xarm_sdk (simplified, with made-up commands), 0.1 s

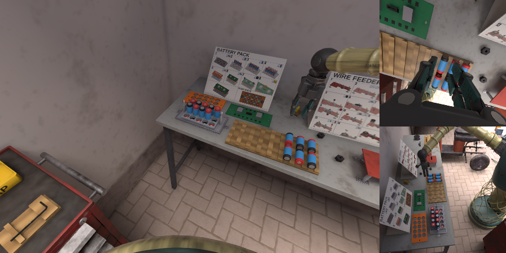R 855 -330 163, -6 1 -100, -21 -98 0, 36. Base. Camera 131 17 667, 71 16 -68, 21 -98 0
arm.set_servo_cartesian([855.2, -330.5, 163.1, 180.0, 3.2, -12.0])
arm.set_gripper_position(273)
base.move(0.0, 0.0, 0.0)

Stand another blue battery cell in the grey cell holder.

arm.set_servo_cartesian([861.0, -342.3, 121.5, 179.6, 3.0, -13.2])
